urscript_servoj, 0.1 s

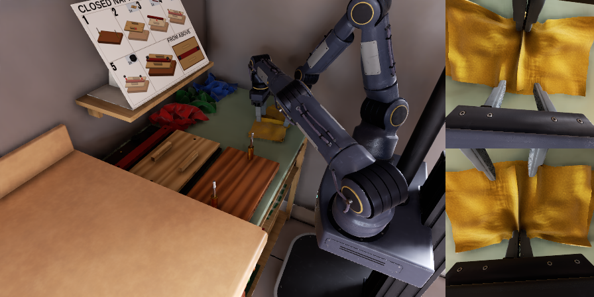R joints -46 35 -65 128 36 24 -46, 383 -255 15, 19 0 -98, 5 -100 1, 2. L joints -40 91 23 19 -33 91 -127, 494 -247 25, -11 0 -99, -5 100 1, 52. Torso joints 438. Base. Camera 161 797 680, 35 -71 -61, -89 -45 1
servoj([-0.7972, 0.6029, -1.1293, 2.2301, 0.6240, 0.4121, -0.8102]) # right
rq_move(251) # right
servoj([-0.7062, 1.5810, 0.4077, 0.3266, -0.5800, 1.5947, -2.2094]) # left
rq_move(135) # left
set_torso([0.438])
set_base([0.000, 0.000, 0.0000])

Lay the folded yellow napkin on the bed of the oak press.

servoj([-0.7891, 0.6046, -1.1218, 2.2314, 0.6272, 0.4087, -0.8137]) # right
rq_move(252) # right
servoj([-0.7020, 1.5723, 0.4039, 0.3470, -0.5851, 1.5760, -2.2095]) # left
